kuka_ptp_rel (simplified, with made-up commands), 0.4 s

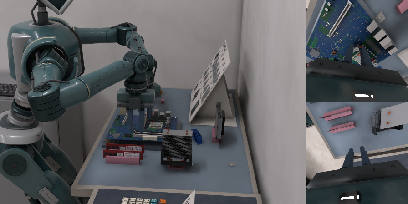R joints 131 96 -120 128 -86 101 139, 303 -395 154, 0 0 -100, 96 -27 0, 21. L joints 91 5 -100 93 91 -80 -169, 388 -61 64, 0 0 -100, 97 22 0, 22. Torso joints 344. Base. Camera 101 -1721 708, 18 93 -33, 98 -19 0

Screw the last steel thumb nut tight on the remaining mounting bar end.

R: PTP_REL {A1 0.16, A2 -0.07, A3 0.18, A4 -0.07, A5 0.23, A6 0.25, A7 0.01}
L: PTP_REL {A1 0.98, A2 -0.16, A3 -0.72, A4 -0.01, A5 0.92, A6 0.72, A7 43.77}
SET_torso({t1 -1.7})
